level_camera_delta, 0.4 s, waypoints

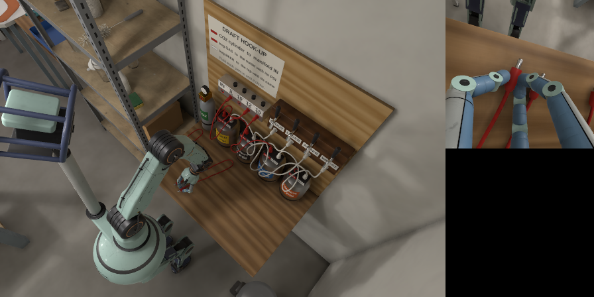R -217 1414 562, -49 84 -22, -50 -6 86, 6, tips 0 -23 145, 6 1 147, -3 2 146. Base. Camera 1444, 0 87 49, 100 0 0

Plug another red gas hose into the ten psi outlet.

R523408513520499511518t500524488i468484471m530483472 B500500500
